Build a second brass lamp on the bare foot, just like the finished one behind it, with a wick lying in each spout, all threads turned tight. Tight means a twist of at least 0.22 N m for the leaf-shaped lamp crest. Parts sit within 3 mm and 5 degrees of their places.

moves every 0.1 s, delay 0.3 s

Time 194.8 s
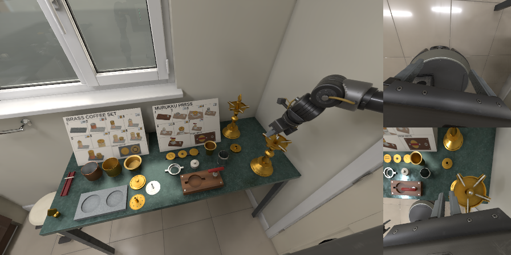C544 R589632374485593532590500543012e638552306 L426780205500599511500489599110e427647198

R500500500500500500500
hold
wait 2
B501500504
B503500511
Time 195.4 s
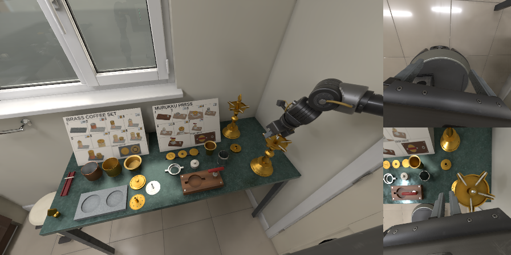C544 R588633374486593534593500538012e637553307 L426780205500599511500489599110e427647198

B505500519
B507500526
R498500501 B509500534
R498500501 B511500542
R498500501 L500500499 B512501548
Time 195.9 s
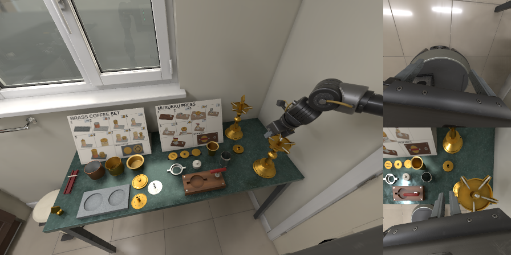C544 R588633374486593534593500538012e636554309 L425780205500599511500489599110e427647198

B514501555
B516501560
R499500501 B517501565
B518501570
